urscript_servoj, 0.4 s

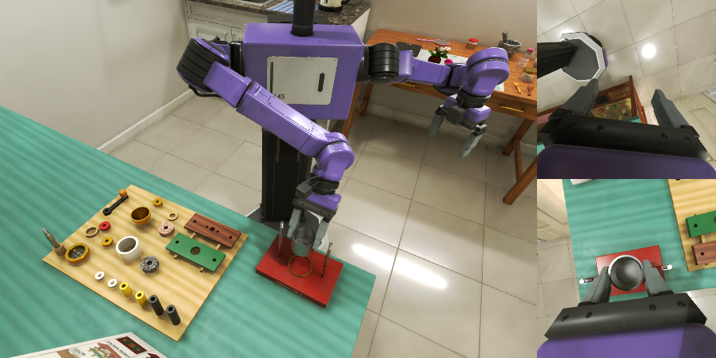R joints 114 3 58 89 -69 -86 -41, 549 -3 955, 44 -25 -86, -48 -88 1, 55. L joints 134 113 71 137 -15 -159 38, 290 410 1051, 0 0 -100, 87 50 0, 94. Torso joints 758. Base. Camera 978 -98 1553, -72 1 -69, 0 100 2
servoj([1.9819, 0.0465, 1.0199, 1.5486, -1.1979, -1.5048, -0.7225]) # right
rq_move(106) # right
servoj([2.3353, 1.9710, 1.2425, 2.3901, -0.2625, -2.7685, 0.6548]) # left
rq_move(0) # left
set_torso([0.758])
set_base([0.000, 0.000, 0.0000])

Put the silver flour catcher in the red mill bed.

servoj([1.8385, -0.0166, 0.9292, 1.4882, -1.3523, -1.3867, -0.6783]) # right
rq_move(133) # right
servoj([2.3362, 1.9732, 1.2409, 2.3918, -0.2640, -2.7681, 0.6542]) # left
set_base([0.000, 0.000, 0.0001])
